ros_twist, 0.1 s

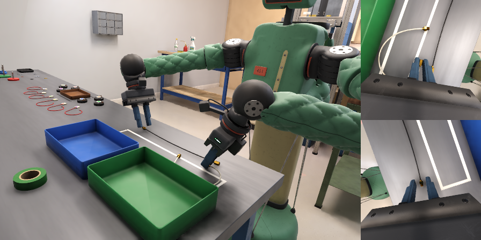R 735 -173 25, 6 42 -91, 99 -14 0, 26. L 767 140 20, 5 -43 -90, -99 -14 1, 10. Camera 1227 453 329, -69 -64 -34, -69 72 7

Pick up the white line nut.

right_twist: {linear: {x: 0.010, y: 0.038, z: 0.110}, angular: {x: -0.08, y: 0.03, z: -0.46}}
right_gripper: {position: 0.026}
left_twist: {linear: {x: 0.000, y: -0.001, z: 0.000}, angular: {x: 0.00, y: 0.00, z: 0.00}}
left_gripper: {position: 0.000}
